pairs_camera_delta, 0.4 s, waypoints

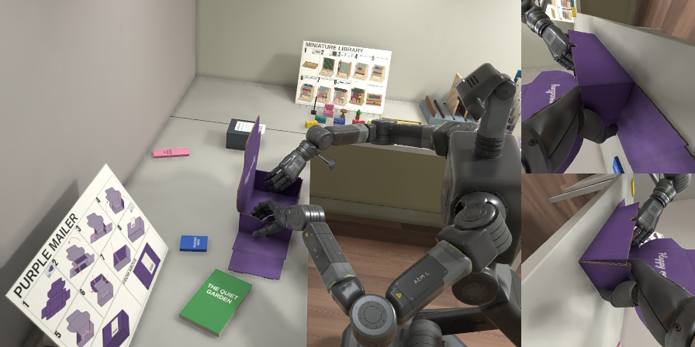R 45 39 1480, -71 48 52, -24 53 -81, 9, tips 19 43 124, 21 67 125, 4 68 125, -13 67 121, -27 67 109. L -8 164 1290, -78 46 41, -16 49 -86, 25, tips 15 -27 124, 21 -67 125, 4 -66 125, -13 -67 121, -27 -69 109. Base. Camera 1658, 9 -83 -56

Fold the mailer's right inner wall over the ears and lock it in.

R: position x=-1 y=+1 z=+2 rotation rx=+0.0 ry=-0.3 rz=+0.1 grip=-9 thumb thumb_x=-1 thumb_y=+19 thumb_z=-9 index index_x=+0 index_y=-8 index_z=-2 middle middle_x=+0 middle_y=-3 middle_z=-1 ring ring_x=+0 ring_y=-2 ring_z=-1 little little_x=+0 little_y=+0 little_z=+0 | L: position x=-6 y=+4 z=+4 thumb thumb_x=+0 thumb_y=+0 thumb_z=+0 index index_x=+0 index_y=+0 index_z=+0 middle middle_x=+0 middle_y=+0 middle_z=+0 ring ring_x=+0 ring_y=+0 ring_z=+0 little little_x=-1 little_y=+0 little_z=+0 | base forward=+0 left=+0 turn_left=+0.0
